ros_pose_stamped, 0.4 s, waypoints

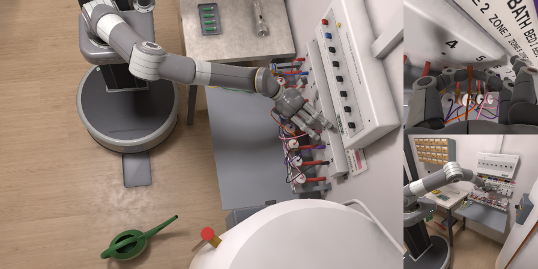R 497 747 254, 38 78 -49, 79 0 62, 7, tips 0 -18 156, 30 94 177, 0 13 160, -30 95 176. Base. Camera 955 191 1597, -30 9 -95, 11 99 6
pose: {position: {x: 0.4968, y: 0.7470, z: 0.2541}, orientation: {x: -0.502, y: -0.702, z: -0.498, w: 0.084}}
gripper: {position: 0.0069}
thumb: {thumb_x: 0.0000, thumb_y: -0.0176, thumb_z: 0.1565}
index: {index_x: 0.0303, index_y: 0.0943, index_z: 0.1765}
middle: {middle_x: 0.0000, middle_y: 0.0126, middle_z: 0.1605}
ring: {ring_x: -0.0303, ring_y: 0.0946, ring_z: 0.1760}
base: {forward: 0.0000, left: 0.0000, turn_left: 0.000}

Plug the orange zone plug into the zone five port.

pose: {position: {x: 0.4955, y: 0.7582, z: 0.2540}, orientation: {x: -0.502, y: -0.702, z: -0.499, w: 0.084}}
gripper: {position: 0.0000}
thumb: {thumb_x: 0.0000, thumb_y: 0.0013, thumb_z: 0.1456}
index: {index_x: 0.0303, index_y: 0.0953, index_z: 0.1765}
middle: {middle_x: 0.0000, middle_y: -0.0185, middle_z: 0.1385}
ring: {ring_x: -0.0303, ring_y: 0.0942, ring_z: 0.1762}
